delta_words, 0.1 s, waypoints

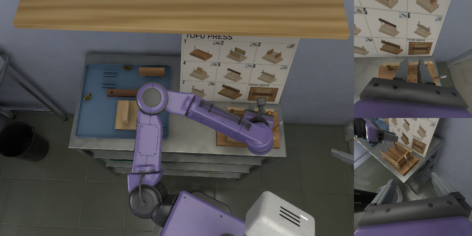R 540 840 226, -56 64 53, 69 0 73, 94. L 282 895 365, 21 65 73, 96 -1 -26, 27. Base. Camera 1048, -1 94 35, 100 1 0

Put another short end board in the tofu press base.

R up 1 near 1 tipaway 0 L left 78 down 3 away 23 cw 14 tipleft 1 open 11 B500500499
